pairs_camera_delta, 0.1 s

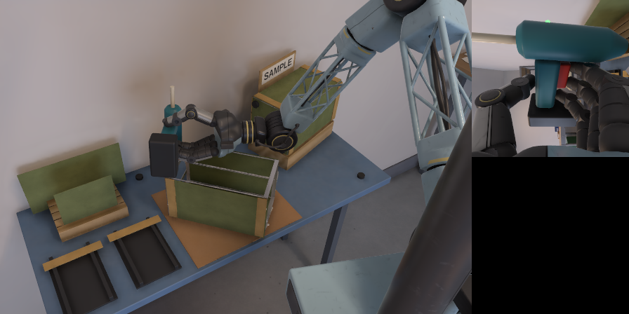R -161 -57 1089, -100 4 -7, -1 81 58, 50, tips 0 -36 175, 30 37 178, 0 37 178, -30 19 179. Base. Camera 986, 3 -76 -65

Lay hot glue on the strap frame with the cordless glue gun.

position x=+48 y=+1 z=-15 rotation rx=+0.1 ry=-1.9 rz=-1.6 grip=-13 thumb thumb_x=+0 thumb_y=+7 thumb_z=-2 index index_x=+0 index_y=-6 index_z=+0 middle middle_x=+0 middle_y=-4 middle_z=-1 ring ring_x=+0 ring_y=-15 ring_z=-5 | base forward=+0 left=+0 turn_left=+0.0
